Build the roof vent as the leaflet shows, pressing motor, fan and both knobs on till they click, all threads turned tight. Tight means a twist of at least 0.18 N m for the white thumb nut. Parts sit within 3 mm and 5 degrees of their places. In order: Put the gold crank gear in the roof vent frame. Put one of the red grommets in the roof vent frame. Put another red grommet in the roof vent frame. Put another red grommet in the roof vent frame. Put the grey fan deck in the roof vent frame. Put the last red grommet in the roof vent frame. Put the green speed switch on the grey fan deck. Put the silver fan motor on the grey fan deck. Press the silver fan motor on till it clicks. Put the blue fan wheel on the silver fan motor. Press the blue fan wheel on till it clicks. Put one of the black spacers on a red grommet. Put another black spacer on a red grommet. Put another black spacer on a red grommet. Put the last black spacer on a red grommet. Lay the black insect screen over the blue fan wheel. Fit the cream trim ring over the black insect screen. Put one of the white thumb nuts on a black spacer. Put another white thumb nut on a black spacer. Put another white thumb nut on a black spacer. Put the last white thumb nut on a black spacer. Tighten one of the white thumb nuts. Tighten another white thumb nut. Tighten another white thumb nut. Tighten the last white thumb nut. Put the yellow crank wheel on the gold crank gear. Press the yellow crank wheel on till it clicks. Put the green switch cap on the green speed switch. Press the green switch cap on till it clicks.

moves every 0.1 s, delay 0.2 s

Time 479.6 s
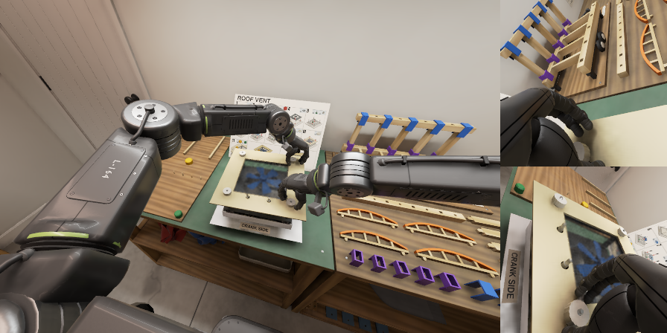C542 R527599321500600500436500577033t513517605i520562606m506563605r492534556l482533550e606534270 L541598364500600500405499468034t512484604i520438605m506438605r492467555l482467550e454546324

L469501507t493493500
L480501488t497495500
Rt497497500 L495500474t499498500
L506500467
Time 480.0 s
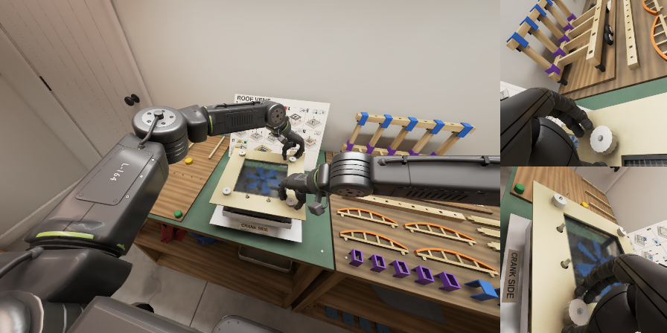C542 R527599321500600500436500577034t513516605i520562606m506563605r492534556l482533550e606534270 L535598371500600499405500467035t513486604i520438605m506437605r492467555l482467550e452547325

Ri501506500 L516501473t501500500i500505499
L526501489i500506499e522498499
L525501511i500502500m500506499e533507500
Rt498498500 L514501533e531513499
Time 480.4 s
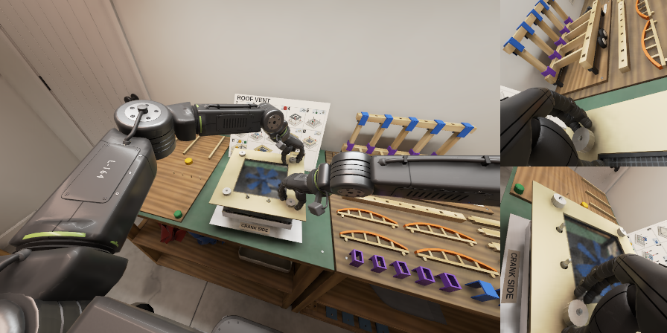C543 R527599321500600500436500577034t512515605i520562606m506563605r492534556l482533550e606534270 L535598363500600500406500467037t512484604i520436605m505432606r492467555l482467550e447544324

L493501535i500499500m500501500
L473501524i500499500
Rt499497500 L469501507t492493499
Rm499499500 L480501488
